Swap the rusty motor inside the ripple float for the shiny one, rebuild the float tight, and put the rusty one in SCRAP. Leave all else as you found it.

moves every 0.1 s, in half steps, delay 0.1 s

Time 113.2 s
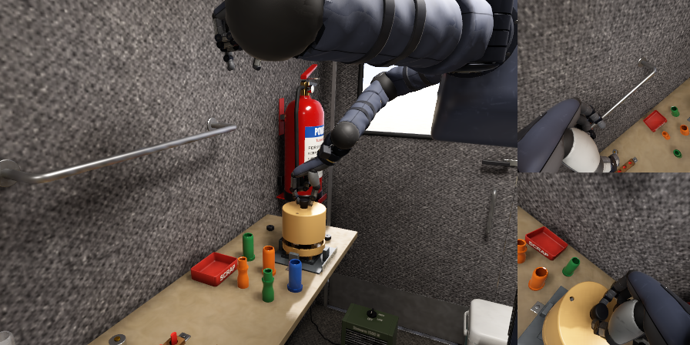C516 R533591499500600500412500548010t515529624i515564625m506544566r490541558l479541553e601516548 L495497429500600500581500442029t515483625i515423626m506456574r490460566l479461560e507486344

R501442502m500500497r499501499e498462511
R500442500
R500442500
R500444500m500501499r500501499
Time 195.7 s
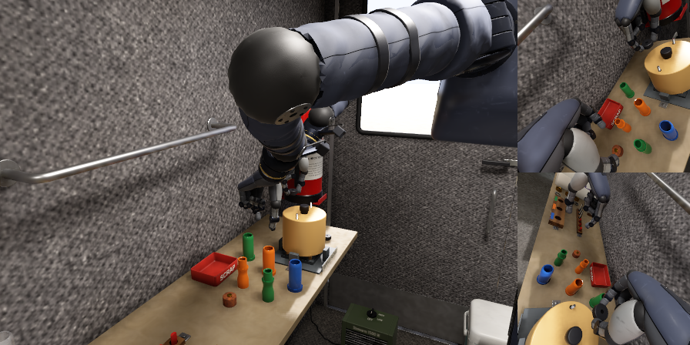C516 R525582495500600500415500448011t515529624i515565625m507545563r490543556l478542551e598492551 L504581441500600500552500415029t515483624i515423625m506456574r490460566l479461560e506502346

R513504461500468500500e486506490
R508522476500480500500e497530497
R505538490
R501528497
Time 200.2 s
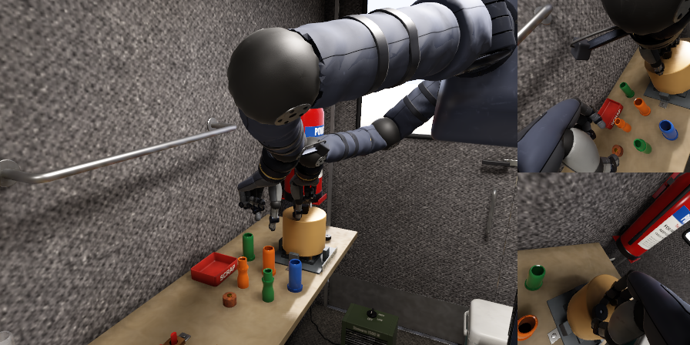C516 R527597488500600500501500600011t515529624i515565625m507545563r490543556l478542551e589545513 L504581441500600500552500415029t515483624i515423625m506456574r490460566l479461560e506502346

R501500502500516500500t501500500i500501500
R501500502500470500500t502499500i500502500
R501500502500422500500t502497500i500503500e515476558
R501500502500396500500
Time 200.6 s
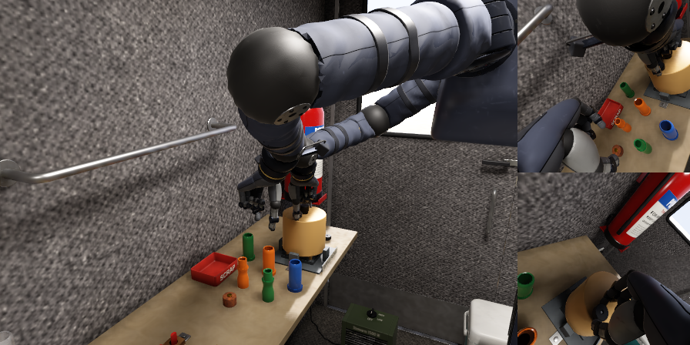C516 R527597488500600500509500600013t515527624i515566625m507545563r490543556l478542551e584537515 L504581441500600500552500415029t515483624i515423625m506456574r490460566l479461560e506502346

R503500501500390500500e528452583
R502500499500388500500
R499498498500388500500m500500501r500499501l500500501e538442580
R499498498497388499500m500500502
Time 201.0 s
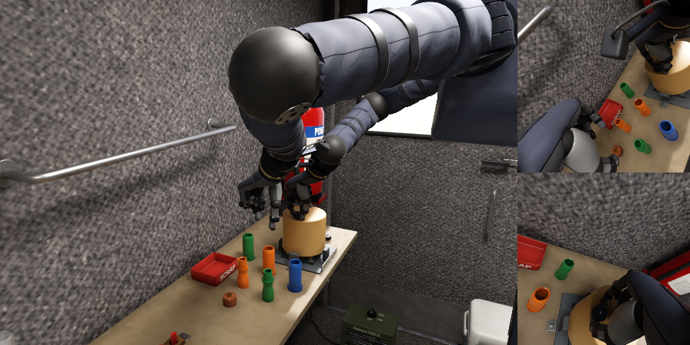C516 R527597488500600501435499576017t517525624i515568625m507545563r490543556l478542551e590528532 L504581441500600500552500415029t515483624i515423625m506456574r490460566l479461560e506502346

R500498500497388499500t499499500i500501500m500499506r500499502l500499501e536432563
R502500499498388501500m500498507r500498506l501497504e522424549
R502500499498388501500m500499507r500500505l501497504
R499498498498400501500i500501500m500500502r500499503l501499505e476404511
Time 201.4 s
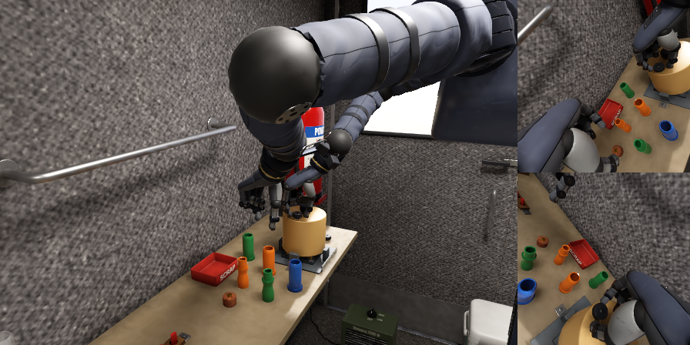C516 R527597488501600501400501503017t516524624i515569625m507543568r490542558l478540553e596513545 L504581441500600500552500415029t515483624i515423625m506456574r490460566l479461560e506502346

R497496499498416501500t499500500m500500502r500500502e452404486
R497498499497426499500m499501503r500499504l501500503
R496498501498448501500t499505500i500496500r500499504l500500503
R493494505499478503500l500500502
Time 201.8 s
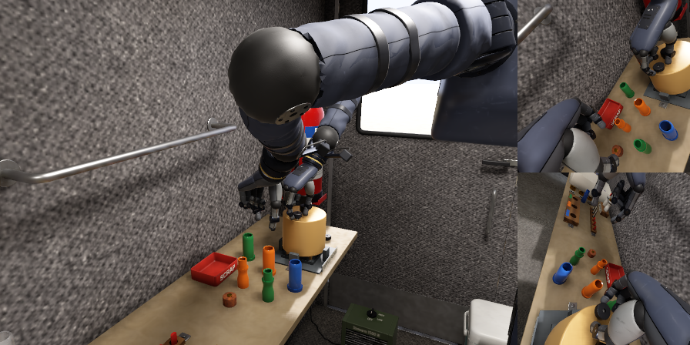C516 R528597488501600500420501440018t515524624i515570625m506543572r490541563l479539558e586493542 L504581441500600500552500415029t515483624i515423625m506456574r490460566l479461560e506502346

Ri500496500m500500501
Rt500499500i500496500
R503502497499516498500t500501500i500499500
R501502496499544498500t501507498i501493498m500500499r500500499l501500499
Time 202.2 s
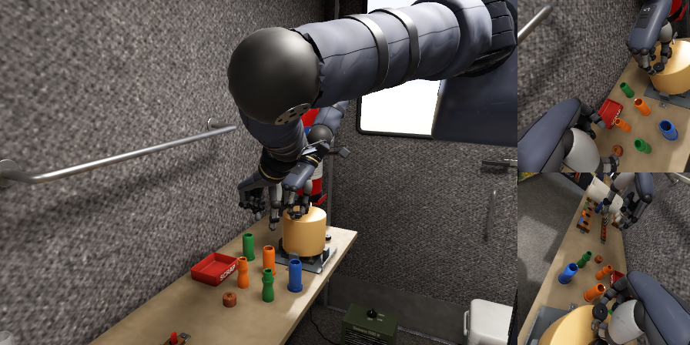C516 R527596488500600500426500433013t515528624i515568626m506544574r490540566l478539560e582487539 L504581441500600500552500415029t515483624i515423625m506456574r490460566l479461560e506502346

R500500500500562500500t501513497i501488497m500500497r500500497l501500497e586616556
R500498506501574502500t501514497i501489497
R499498504503592501500t501512497i501488497m500500497r500500497l501500497e547606500
R499498503502606499500t502513497i502486496m500500497r500500497l501501497
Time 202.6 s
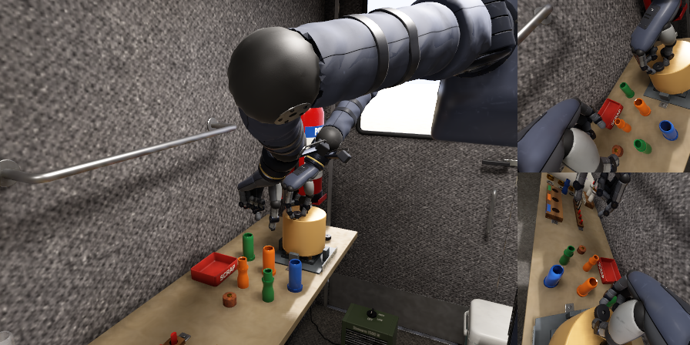C516 R527597488500600499405500468010t515530624i515565625m506544572r490540564l479539557e597508548 L504581441500600500552500415029t515483624i515423625m506456574r490460566l479461560e506502346

R497500503502612499500t501514496i502484495m500500497e490582455
R499502503502612499500t502514496m500500497r500500497l500500498
R501500502503612501500i502485496m500500497r500500497l500500498e461562427
R503500501502612499500m500500497l500500498e454550421
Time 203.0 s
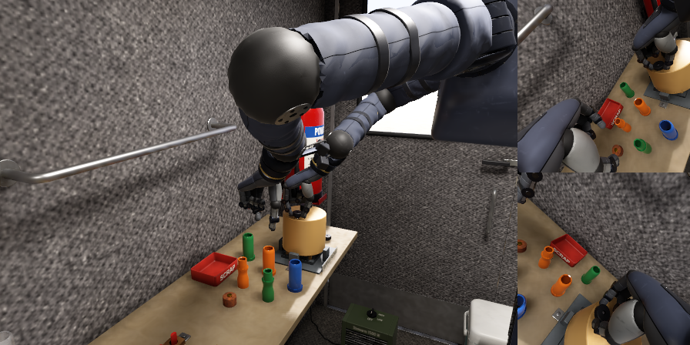C516 R527597488500600499411501547010t515530624i515565625m506544568r490540560l479540554e597527539 L504581441500600500552500415029t515483624i515423625m506456574r490460566l479461560e506502346

R503500501502612499500e453540417
R503500501502612499500m500500497r500501498l500501499
R503500501502612499500e467536414
R503500501501594497500t501509498i501491498m500500499r500500499e463510435
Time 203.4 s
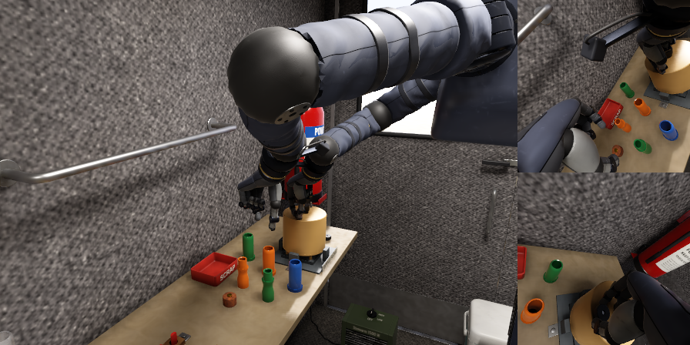C516 R527597488499600499476500597010t515530624i516565625m506544565r490540558l479540552e588537522 L504581441500600500552500415029t515483624i515423625m506456574r490460566l479461560e506502346

R503500501501550497500t500502500i500499500m500500501r500499501l500499500
Rt500499500i500501500m500500502
Rt500498500i500503500l500499501
Rt500497500i500504500
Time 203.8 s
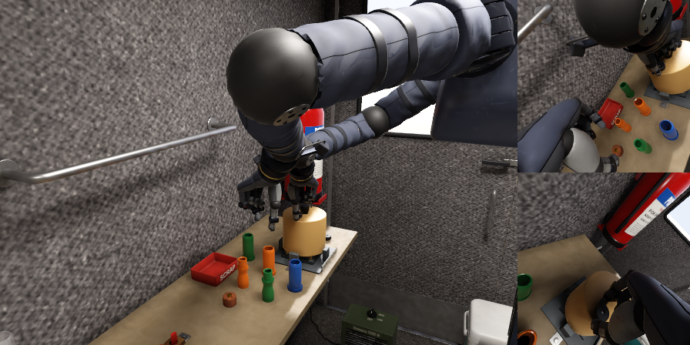C516 R527597488500600500519500598012t516528625i516566626m506544565r491540558l478540552e583538513 L504581441500600500552500415029t515483624i515423625m506456574r490460566l479461560e506502346

hold
hold
hold
R500500500501454502500t499499500m500500504r500500503l500500503e507482536
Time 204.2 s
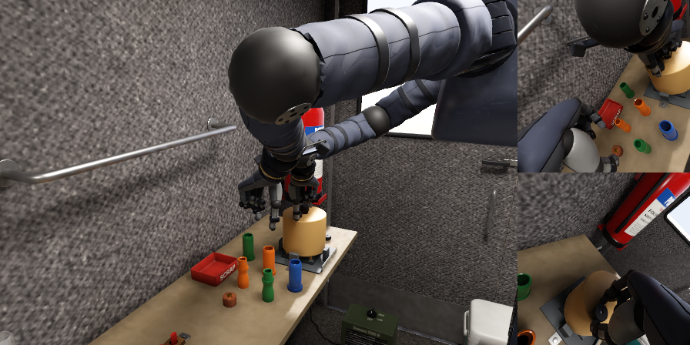C516 R527597488500600500518500598017t516525625i516570626m506544565r491540558l478539553e584538513 L504581441500600500552500415029t515483624i515423625m506456574r490460566l479461560e506502346

R500498500501408502500i499500500m500500506l501500503
R503498501500390500500m500500506r500499503l501499503
R503500501499390498500m500500505r499501504l501499503e531450585
R502500499500390500500m500500502r499501504l500500502
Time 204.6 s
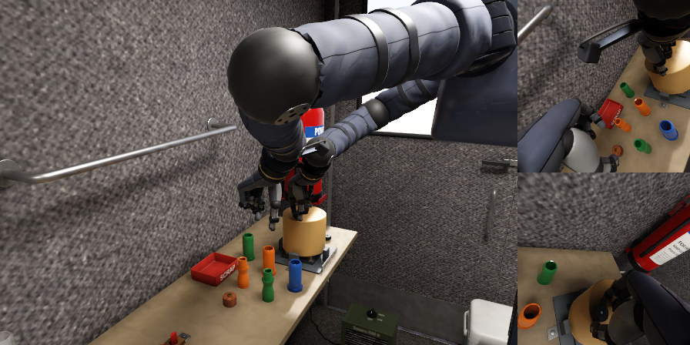C516 R527597488500600501465499594017t515524625i515570626m506543571r491539561l479539556e587533525 L504581441500600500552500415029t515483624i515423625m506456574r490460566l479461560e506502346

R500500500498390501500m500500502l500500502e537440578
R500500500498388501500r500500502
R500498500498388501500l500500501e533430560
R500498500498390501500l500501501
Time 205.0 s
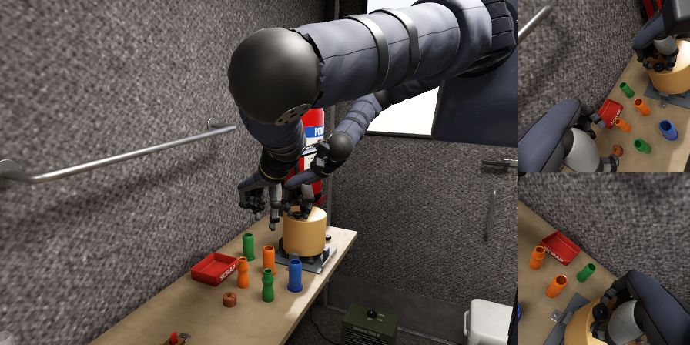C516 R527597488500600501407500537017t515524625i515570626m506543574r490540565l479538558e595521541 L504581441500600500552500415029t515483624i515423625m506456574r490460566l479461560e506502346

R500498500497392499500e489408523
R498498501498406501500
R496498499498420501500e445402478
R497500499497430499500t500505500i500495500
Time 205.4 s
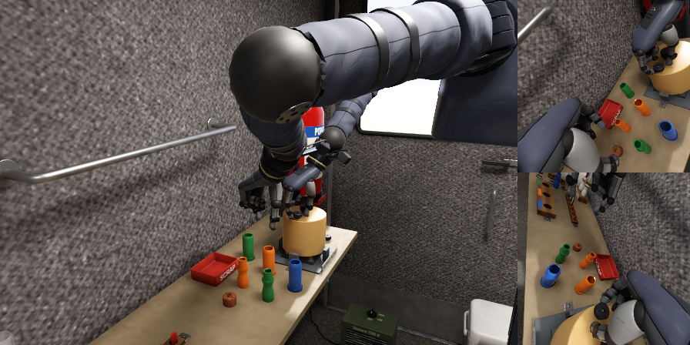C516 R528597488500600500408500461018t515524625i515570626m506543574r490540566l478539559e593502547 L504581441500600500552500415029t515483624i515423625m506456574r490460566l479461560e506502346

R492494503500456500500t500505499i500495499
Rt501510498i501490498m500500498r500501498l501500499
Rt501515496i502486496m500500497r500500497l501500497
R502500499498504501500t501518495i502485496m500500497r500500497
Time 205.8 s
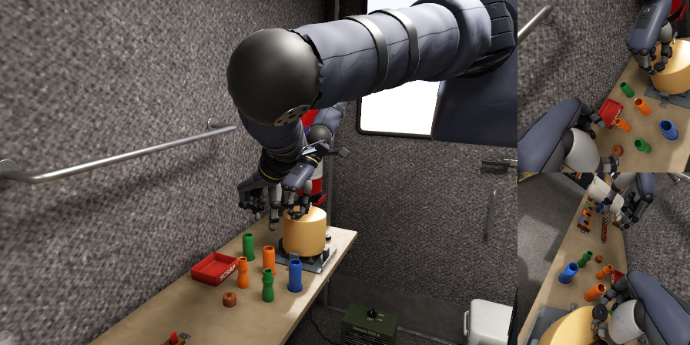C516 R527597488500600500426501433012t515527625i515566625m506543574r490540565l479539559e582487538 L504581440500600500552500415029t515483624i515423625m506456574r490460566l479461560e506502346

R501500497498524501500m500500497r500500497l501500497
R501500496500550500500t501516495m500500497r500500497
R500500500500566500500t503516495m500500497r500500497l500500498e584616548
R501500504500580500500m500500497r500500497l500500498
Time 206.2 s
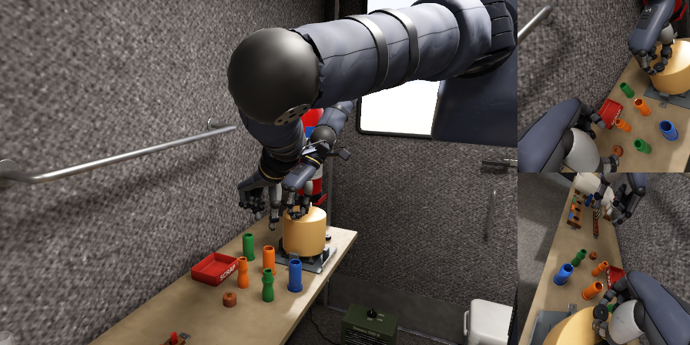C516 R527597487500600500415500447010t513529624i515565625m507543569r490540561l479539556e590498545 L504581441500600500552500415029t515483624i515423625m506456574r490460566l479461560e506502346

R498498501502598499500e537606491
R498498501502610499500t504515496i502485495m500500497r500501497l500501498e507592468 L499500498
R498498501501614502500
R498498501501614502500e468570435
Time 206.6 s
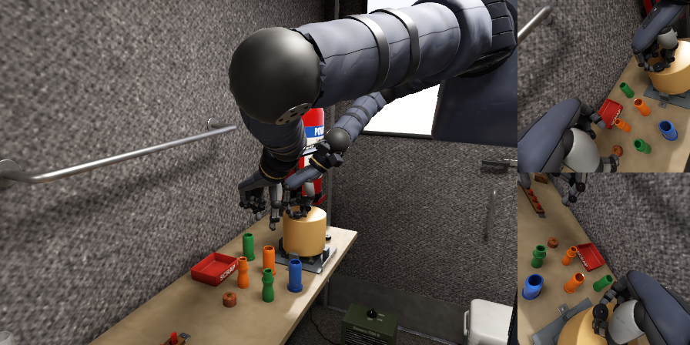C516 R527597488501600500401501512010t515530624i515565625m507543566r490540558l479540553e599520545 L504581441500600500552500415029t515483624i515423625m506456574r490460566l479461560e506502346

R500498500503614501500m500501498r500501499l500501499
R500498500502614499500e450548416
R499500498502614499500
R497498499502612499500i502486496m500501499r499501499l500501499e459538411
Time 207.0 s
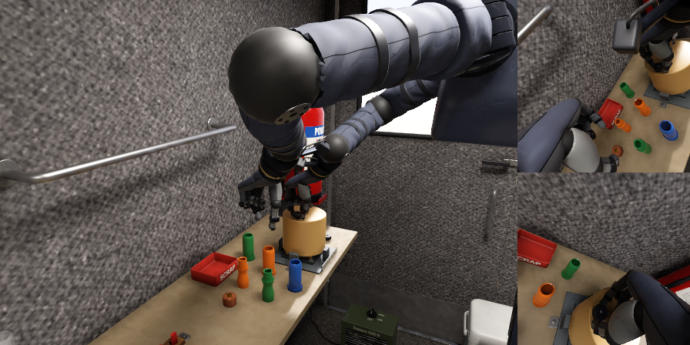C516 R527597488500600499443501582011t515529624i515564625m507544564r490541557l478541552e592533530 L504581441500600500552500415029t515483624i515423625m506456574r490460566l479461560e506502346

R502498499502612499500i502487496e461526416
R502498499502584499500t501507498i501493498e466504442
R502498499502538499500t500499500i500499500m500499501r501499501l500499501
R500498500500480500500t500498500i500501500
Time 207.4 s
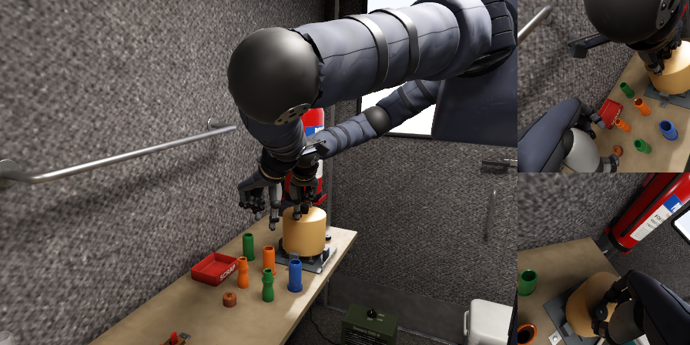C516 R527597488500600500515500599011t515529624i515565625m507545563r490542556l478542551e584538514 L504581441500600500552500415029t515483624i515423625m506456574r490460566l479461560e506502346

R500500500500426500500t500497500i500503500e514476555
R500500500500396500500t500497500i500503500
R503500501500388500500e529452585
R502500499500388500500t500498500i500501500m500500503r500500502l501500501
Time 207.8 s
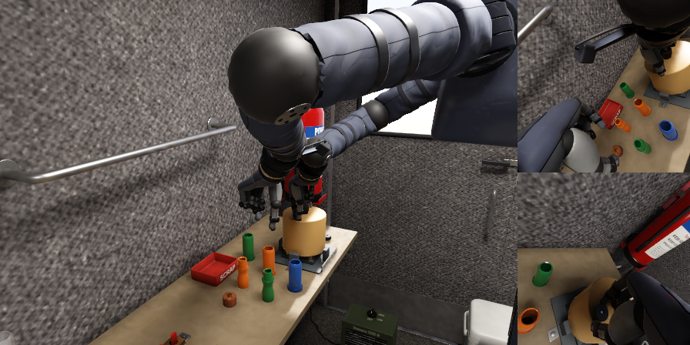C516 R527597488500600500473500596016t515525624i515568625m507544564r491541557l478541552e586534523 L504581441500600500552500415029t515483624i515423625m506456574r490460566l479461560e506502346

R502500499498390501500m500500506r500498503l501498503e538442580
R502500499498390501500m500500506r499499505l501498503
R500498500498388501500m500500506l501498503e537434565
R500498500498388501500i500501500m500500505l500500504
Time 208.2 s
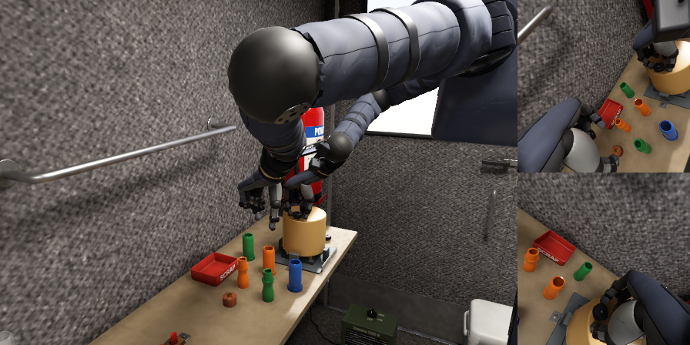C516 R527597488500600500411500545018t515524624i515569625m507544569r491539560l479539554e594522539 L504581441500600500552500415029t515483624i515423625m506456574r490460566l479461560e506502346

R500498500498388501500m500499503r500500502e502412533
R500500500498400501500m499500502r500500502l500500503
R496498501497416499500r500500502
R497500499497424499500r500500502e429400458
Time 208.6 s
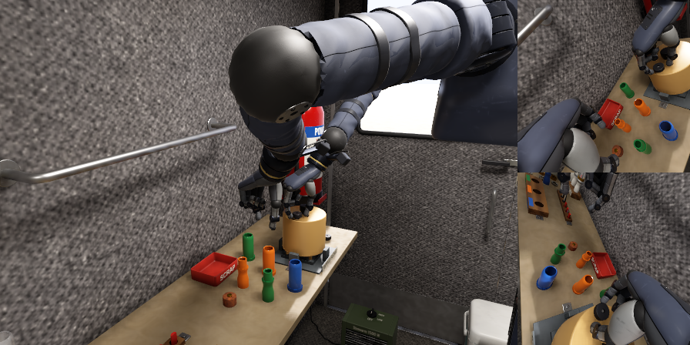C516 R528597488500600500406500467018t515524624i515570625m507543573r490540564l478539558e594504547 L504581441500600500552500415029t515483624i515423625m506456574r490460566l479461560e506502346

R494496502500444500500
R493494505501476502500r500501501
hold
R503500501498500501500
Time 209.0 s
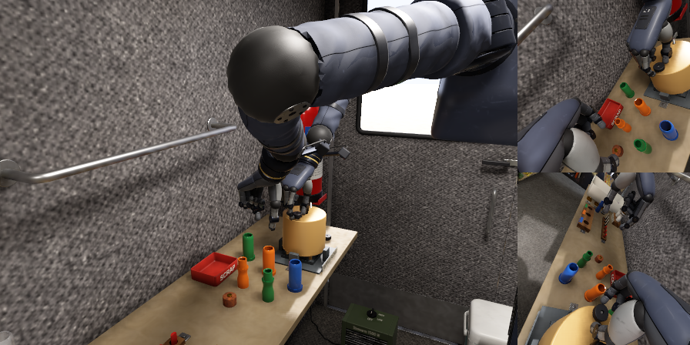C516 R527597488500600500426500433018t515524624i515570625m506544574r490540565l479539559e582487538 L504581441500600500552500415029t515483624i515423625m506456574r490460566l479461560e506501346

hold
hold
R497500499t500505500i500495500
hold
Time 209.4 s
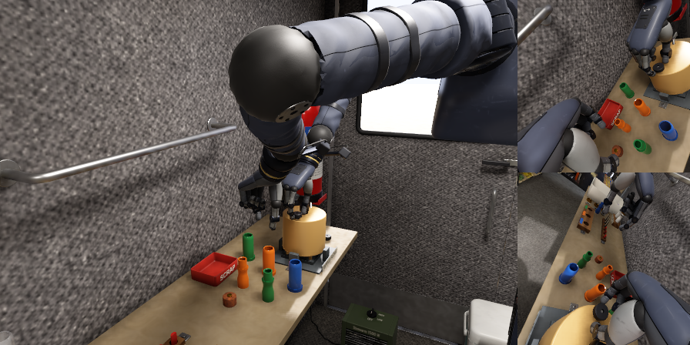C516 R527597488500600499426499433018t515524624i515570625m506544574r490540566l479539559e582487539 L504581441500600500552500415029t515483624i515423625m506456574r490460566l479461560e506501346

Rt500505500i500495500
R500500500500504500500t500501500i500499500
R501502497500526500500t501507498i501494498m500500499r500500499l500500499e544556539
R501502497500550500500t501513496i501488496m500500497r500500497l501500497e576600557
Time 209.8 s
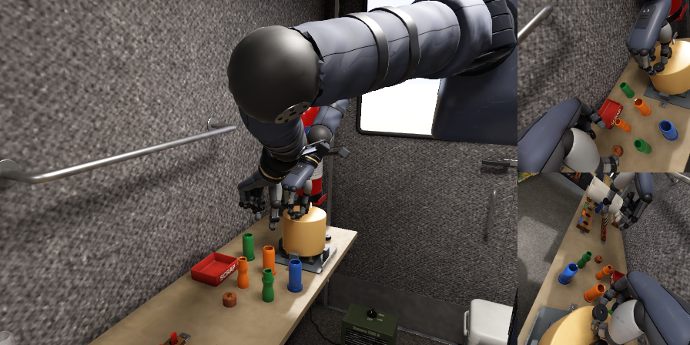C516 R527597488500600500425500434013t515527625i516566626m506544574r490540566l479539559e583488539 L504581441500600500552500415029t515483624i515423625m506456574r490460566l479461560e506501346

R501500502500564500500t502516495i502486495
R499498504500578500500m500500497r500500497l501501497e564610517
R499498503502598499500t502513497i502488497m500500497r500500497l501501497e538602493
R499498503503610501500t501510497i500489497m500500497
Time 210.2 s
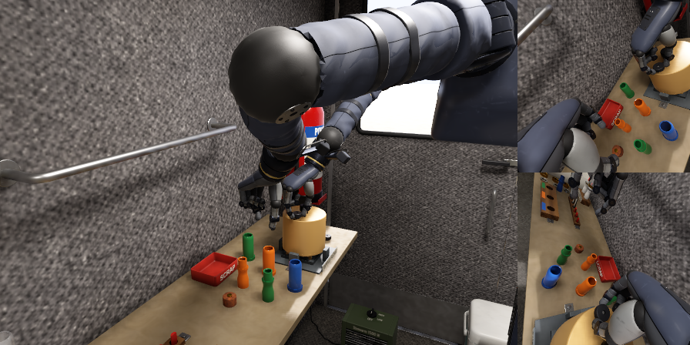C516 R527597488501600499404500473010t515529624i516565625m506544571r490540563l479539556e597510547 L504581441500600500552500415029t515483624i515423625m506456574r490460566l479461560e506502346

R498498501503612501500t501509498i500491498m500500497r500500497l500500498e484580450
R498500501502612499500t502511497i501489497m500500497l500500498
R501500502502612499500t502513497i502488497m500500497r500501497l500500498e457558424
R503500501502612499500t502515496i502486496m500500497l500501498e453544419
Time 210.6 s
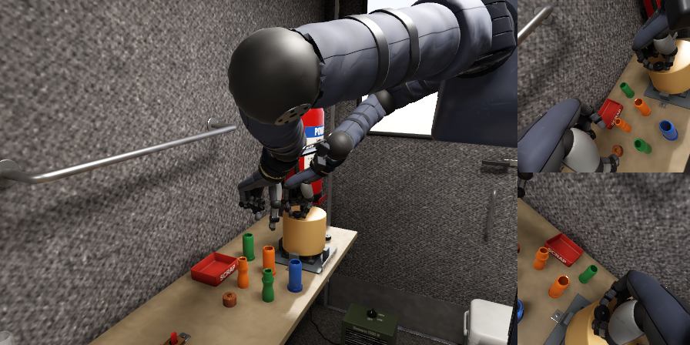C516 R527597488500600499415500552011t515528624i516564625m506544567r490540559l479540553e596528538 L504581441500600500552500415029t515483624i515423625m506456574r490460566l479461560e506502346

R502500499502612499500m500500497e455538417
R502500499502610499500t501512497i501489497m500501498r499501499
R502500499501610497500t501510497i500491497e465530415
R502498499501582497500t500505499i500495499e467504444
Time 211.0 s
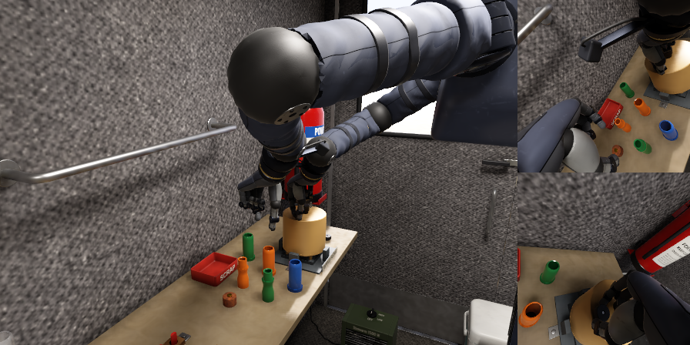C516 R527597488499600500482500598010t515529624i516564625m506544563r490541557l479541552e588538520 L504581441500600500552500415029t515483624i515423625m506456574r490460566l479461560e506502346

R502498499502536499500t501500500i501500500m500499501r501499500
R503498501501480502500t500498500i501501500
R503498501500426500500t500497500i500502500e516476556
R503498501500396500500i500502500
